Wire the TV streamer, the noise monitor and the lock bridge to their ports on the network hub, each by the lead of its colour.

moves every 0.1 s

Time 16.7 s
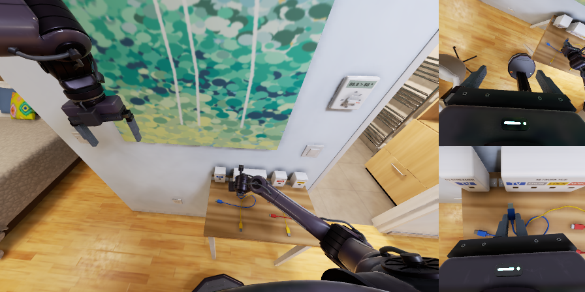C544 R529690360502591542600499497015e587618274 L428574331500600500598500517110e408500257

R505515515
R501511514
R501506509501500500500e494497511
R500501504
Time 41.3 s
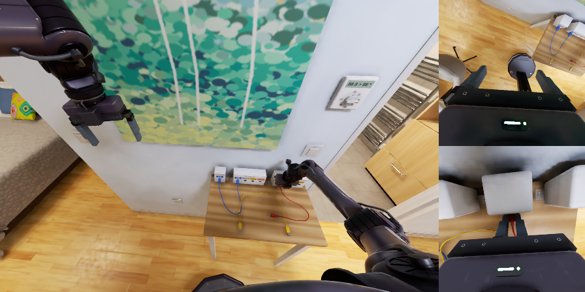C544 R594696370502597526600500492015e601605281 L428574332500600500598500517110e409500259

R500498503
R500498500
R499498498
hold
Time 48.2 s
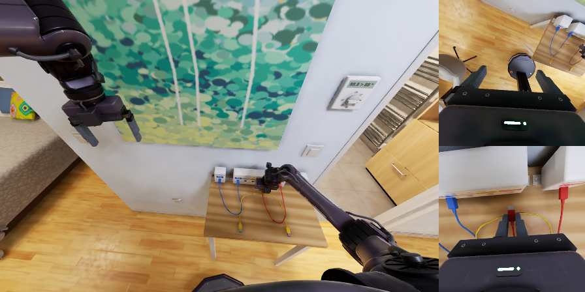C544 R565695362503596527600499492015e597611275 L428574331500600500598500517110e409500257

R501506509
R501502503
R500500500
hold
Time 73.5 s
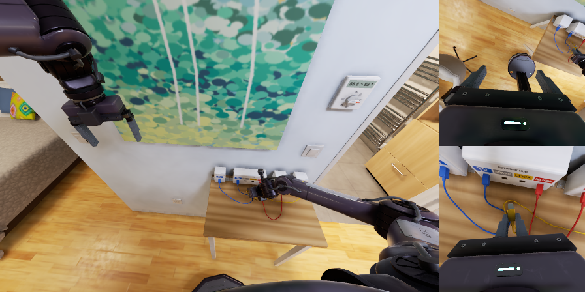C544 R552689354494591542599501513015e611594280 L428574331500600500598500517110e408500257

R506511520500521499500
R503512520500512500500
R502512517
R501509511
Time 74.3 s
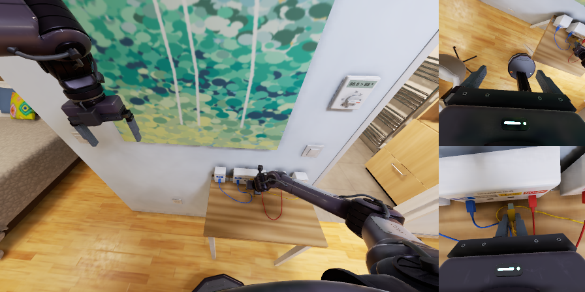C544 R554696365503591542600500493015e601600285 L428574331500600500598500517110e408500257

hold
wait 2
R501499503500501500500
R501500506
R501500506
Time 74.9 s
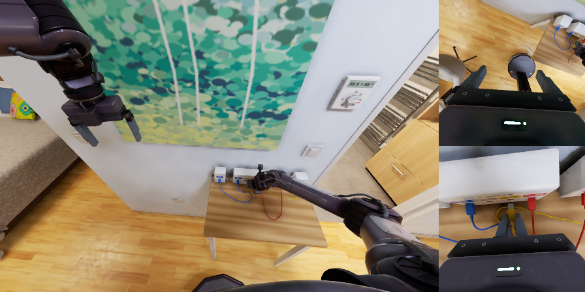C544 R554697367503591542600500492015e600601285 L428574331500600500598500517110e408500257

R501499505
R501498505
R500498504
R500499505
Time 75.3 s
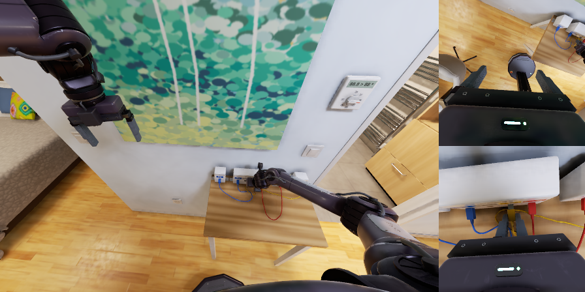C544 R555696369503591541600500492015e599601286 L428574331500600500598500517110e408500257

R500499507
R500499509
R501499510
R501499512
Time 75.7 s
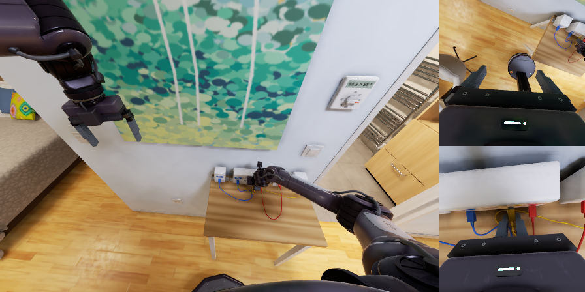C544 R555696372503591541600500492015e597601289 L428574332500600500598500517110e409500258

R501499514502501500500
R501499513
hold
hold
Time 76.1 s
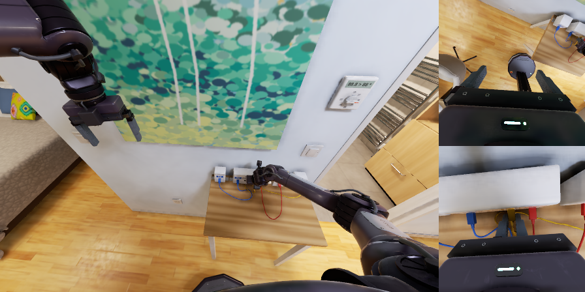C544 R555697373504591540600499492015e596601290 L428574332500600500598500517110e409500259

R501499507e500497503
R501499503
R500499500
R500499498
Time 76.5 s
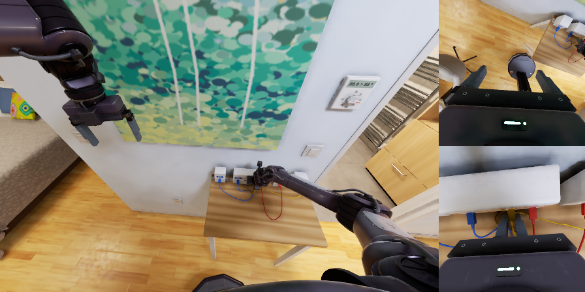C544 R555696372504591541600500491015e597600289 L428574332500600500598500517110e409500258

hold
hold
hold
hold
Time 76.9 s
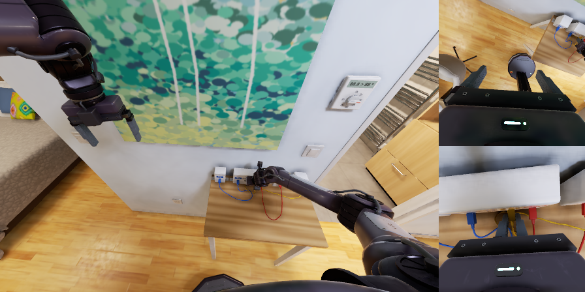C544 R555696371504591542600500491015e598600288 L428574331500600500598500517110e408500257

hold
R500499500500500500513
hold
hold
hold
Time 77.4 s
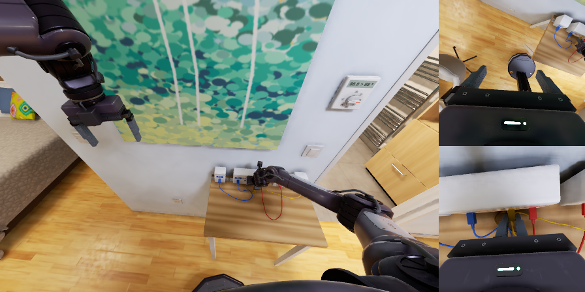C544 R555696372503591542600500492017e598600288 L428574331500600500598500517110e408500257

hold
hold
R500498498
R499491496
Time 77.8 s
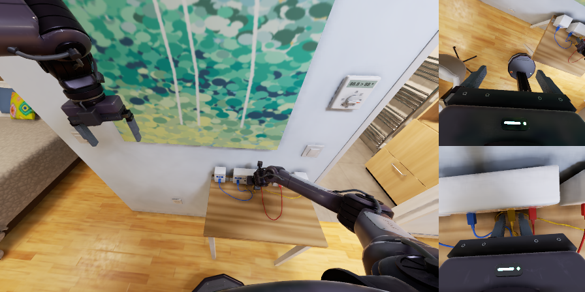C544 R555696371504591542600500491028e598600288 L428574331500600500598500517110e408500257

R500482493
R502472487
R504465481500500500532
R507464475
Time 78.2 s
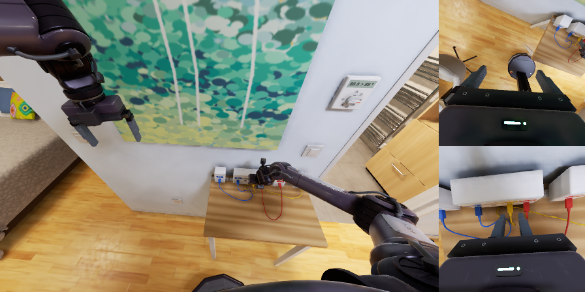C544 R556683365503591542600500491028e605596284 L428574331500600500598500517110e408500257

R510467470e524482488
R510471470
R509475473
R508480477
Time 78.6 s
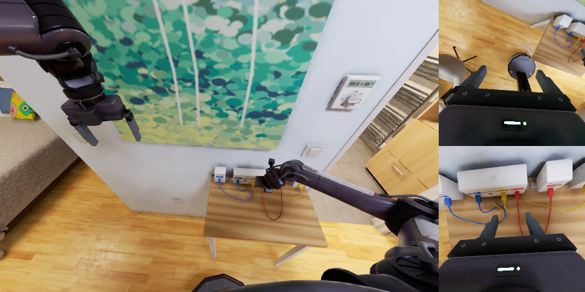C544 R560671354503591542600500491060e615588279 L428574331500600500598500517110e408500257

R506484482
R504488486
R502492491
R501496495
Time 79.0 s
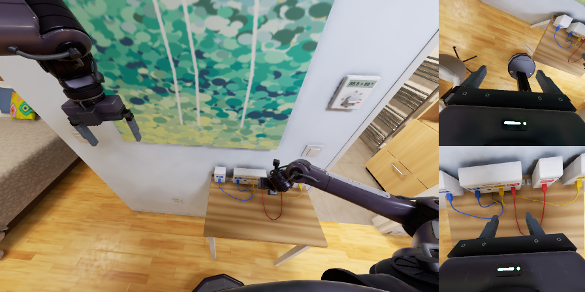C544 R562666349503591542600500491060e619584275 L428574331500600500598500517110e408500257

hold
hold
hold
hold
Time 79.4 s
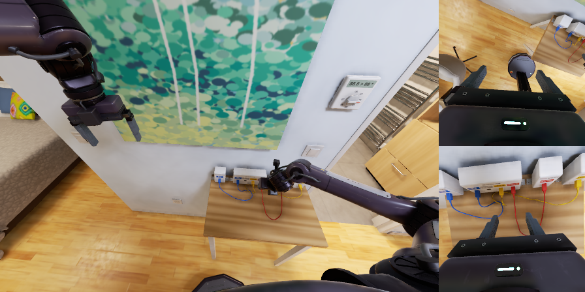C544 R562666348503591542600500491060e619584275 L428574331500600500598500517110e408500257

hold
R499499499
hold
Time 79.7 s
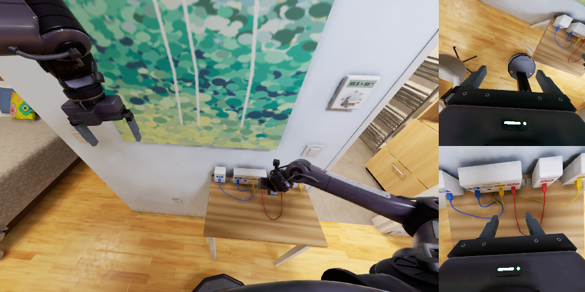C544 R562666349503591542600500491060e619584275 L428574331500600500598500517110e408500257

hold
hold
hold
hold
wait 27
done
